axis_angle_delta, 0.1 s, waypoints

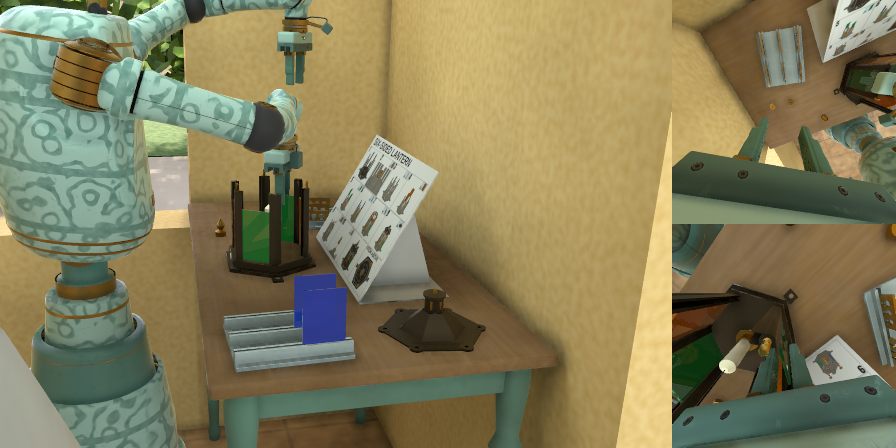R 444 62 911, 0 0 -100, 50 87 0, 17. L 517 328 1161, 0 0 -100, -60 -80 1, 43. Base. Camera 206 -1505 1336, 22 93 -29, 97 -22 2

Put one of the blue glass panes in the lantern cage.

right position: 0.0 0.0 0.1; rotation: 0.82 -0.54 -0.20 0.3
left position: 0.0 0.0 0.0
base: 0.0 0.1 0.0
